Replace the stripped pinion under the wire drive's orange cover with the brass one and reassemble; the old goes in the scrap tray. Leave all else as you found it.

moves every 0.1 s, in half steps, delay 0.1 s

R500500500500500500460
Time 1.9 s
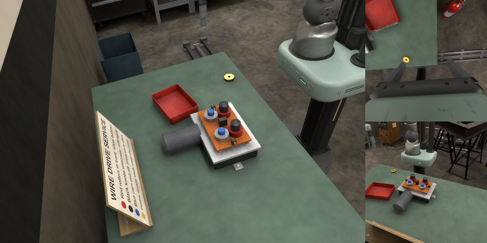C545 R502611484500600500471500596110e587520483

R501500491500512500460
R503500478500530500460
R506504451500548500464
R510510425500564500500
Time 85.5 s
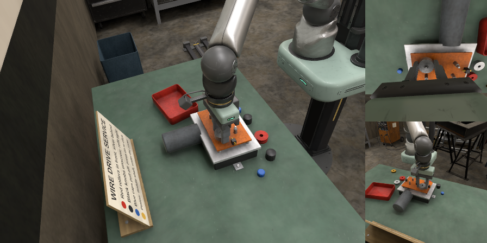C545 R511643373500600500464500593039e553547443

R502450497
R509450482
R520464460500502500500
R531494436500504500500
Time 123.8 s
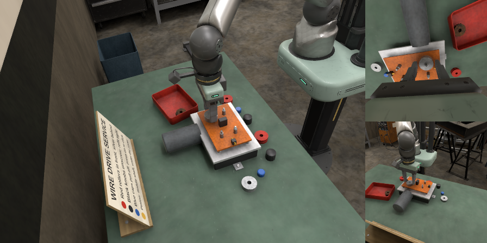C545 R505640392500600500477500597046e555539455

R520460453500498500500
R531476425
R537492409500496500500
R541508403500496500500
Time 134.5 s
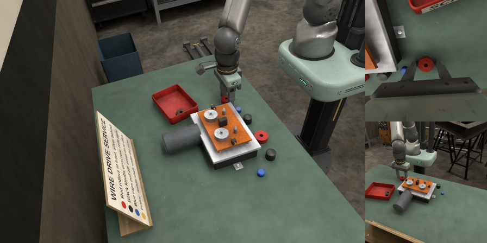C545 R521661427500600500470500596052e561532468

R500500500500500500460
R500500500500500500460
R500500500500500500461
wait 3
R500492500
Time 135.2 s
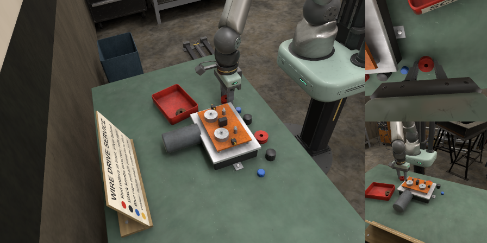C545 R521661427500600500470500596039e561532468

R501480498
R498454492
R495432482
R494420462500498500500
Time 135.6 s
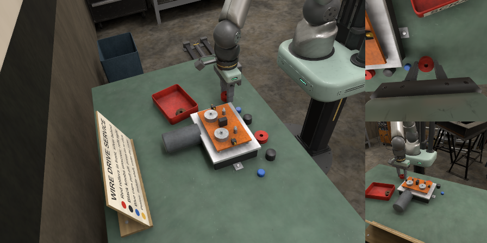C545 R521654426500600500471500596039e564530469

R490422443500496500500
R488430425500494500500
R484442417500494500500
R483460414500494500500
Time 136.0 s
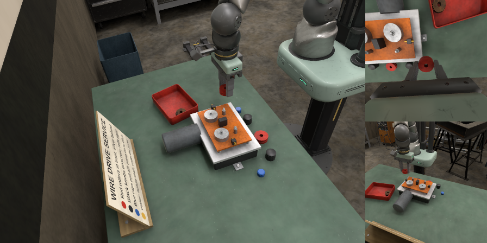C545 R519638413500600500467500595039e569528468

R484476420498494499500
R489496437
R493512457499498502500
R496516478
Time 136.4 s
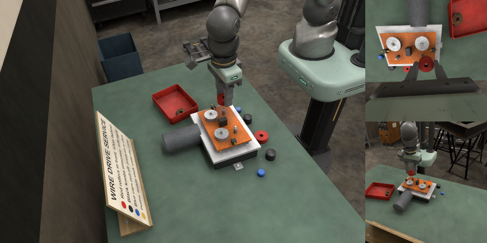C545 R516634397500600500464500593039e564532461

R499512494500500500500
R500506500
R500502500
hold
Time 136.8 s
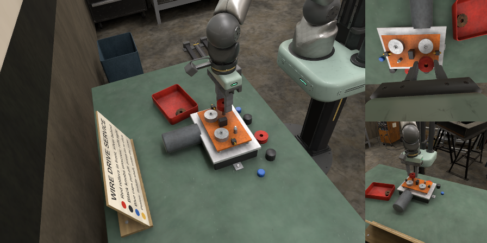C545 R515637395500600500464500593039e562534459

hold
R500500500
R500504500
R500508500
R500510500
R500510500
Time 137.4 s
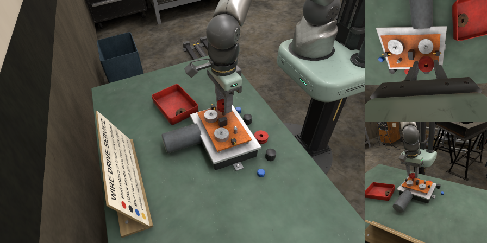C545 R515638395500600500464500593039e561534459

R500510500
R502510501
R502510501
R500510500
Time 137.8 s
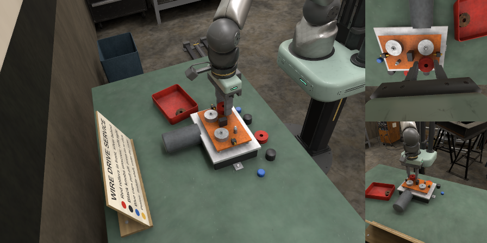C545 R515640395500600500464500593039e560535458

R498510499
R500510500
R500510500
R500510500
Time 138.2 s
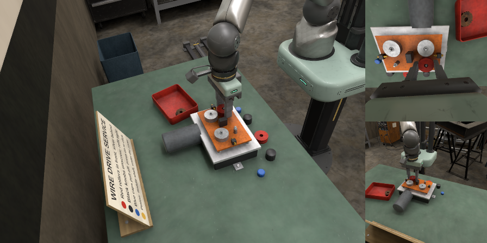C545 R515643395500600500464500593039e560535457

hold
R500502500500500500510
R500500500500500500507
hold
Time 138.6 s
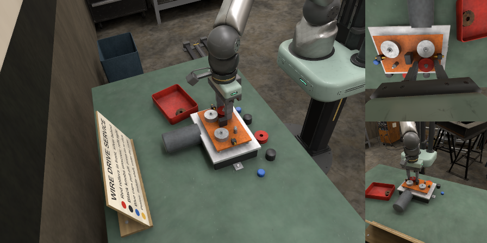C545 R515644395500600500464500593049e559536457

hold
hold
hold
R500492500
R500484500
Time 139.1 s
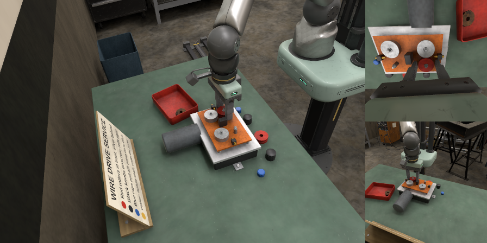C545 R515644395500600500464500593046e559536457

R500470500
R503460499500500500506
R517460492
R536472483500502500500
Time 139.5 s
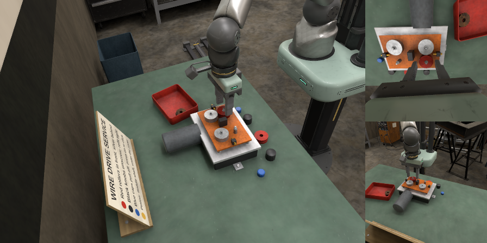C545 R516638395500600500464500593053e562534458

R561502471500504500500e517492492
R578530463500506500500
R579550461500506500500
R572558464500506500500
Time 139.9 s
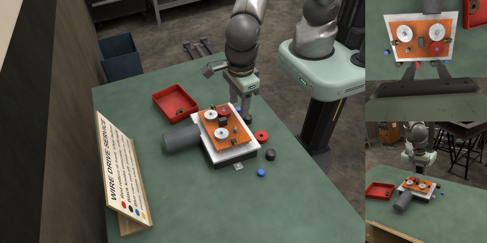C545 R528638389500600500467500594052e566532457

R554558474500506500500
R539550481
R524536490
R511522495
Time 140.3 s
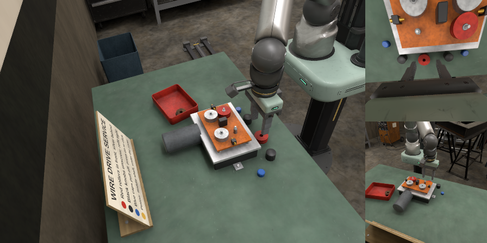C545 R540650383500600500470500596052e566535449

R503512499
R500504500
hold
hold
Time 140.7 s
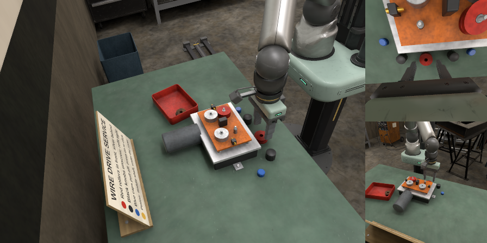C545 R542653383500600500470500595052e566536447

R500508500
R500520500
R498530499
R500534500
R500526500
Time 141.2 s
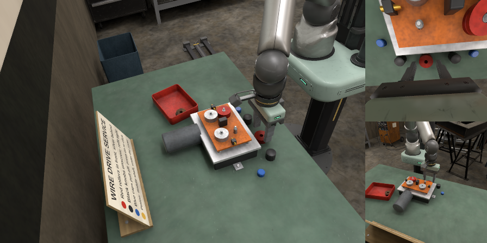C545 R541657383500600500470500596052e564537446

R500514500
R500506500
R500504500
R500504500
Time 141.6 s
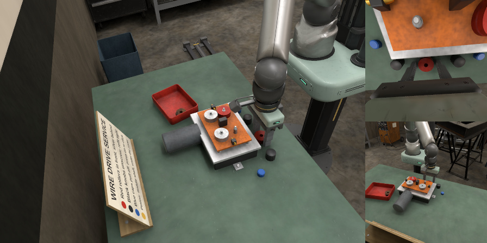C545 R541661383500600500470500595052e563539444

R500502500500502500460
R500500500500502500460
R500498500500500500460
hold
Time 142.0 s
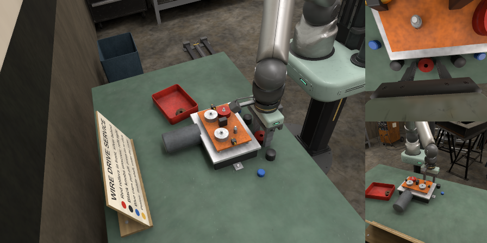C545 R541661383500600500471500596052e563539444

hold
R500500500500500500461
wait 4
R500492500
R500482500
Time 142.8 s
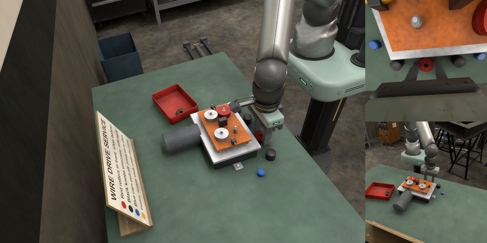C545 R541661383500600500471500596039e563539444

R498460499
R494440498
R486426496
R474420492500502500500
